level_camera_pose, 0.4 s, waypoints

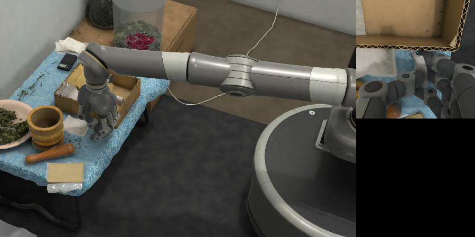R -161 1337 1279, -3 100 0, 92 2 -38, 0, tips 0 3 168, 30 15 180, 0 22 182, -30 4 176. Camera 1372, 5 71 71, 100 -7 0
R460834570497600500592502462000t500500500i500500500m500500500r500500500

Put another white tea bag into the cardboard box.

R457835573493600501592507463000t500511495i500479491m500472489r500490496
